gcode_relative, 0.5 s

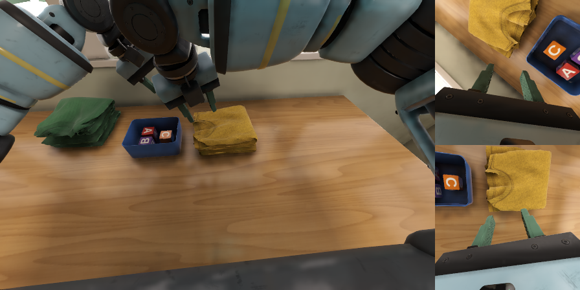R 516 7 191, 28 -20 -94, 26 -93 28, 52. L 641 102 191, 20 -46 -86, -20 84 -50, 52. Base. Head -5 50. Camera 218 -7 414, 64 -6 -77, -9 -100 0

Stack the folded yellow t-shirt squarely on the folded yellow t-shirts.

T1 G91 G1 X-11.5 Y-49.3 Z22.9 A-0.6 B2.2 C11.8 S60.0
T2 G91 G1 X-24.9 Y28.6 Z23.0 A0.6 B0.7 C10.4 S60.3
